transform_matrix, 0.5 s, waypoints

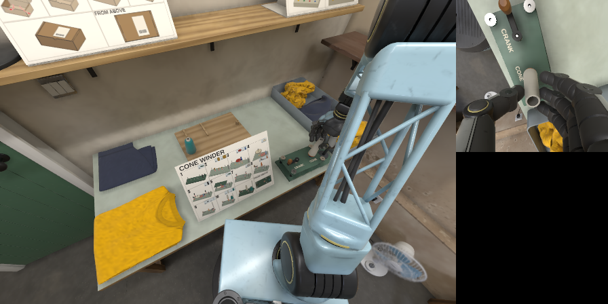R 585 -196 954, 5 1 -100, 99 16 5, 23, tips 0 -25 176, 30 21 178, 0 22 179, -30 21 178. Base. Camera 14 210 1596, 59 5 -81, 9 -100 0
matrix: -0.163 0.986 0.046 0.585 0.987 0.162 0.011 -0.196 0.003 0.047 -0.999 0.954; gripper: 0.023; thumb: 0.000 -0.025 0.176; index: 0.030 0.021 0.178; middle: 0.000 0.022 0.179; ring: -0.030 0.021 0.178
base: 0.000 0.000 0.000

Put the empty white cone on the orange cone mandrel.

matrix: -0.162 0.986 0.049 0.585 0.987 0.162 0.008 -0.196 0.000 0.050 -0.999 0.954; thumb: 0.000 -0.026 0.176; middle: 0.000 0.023 0.179
base: 0.000 0.000 0.001
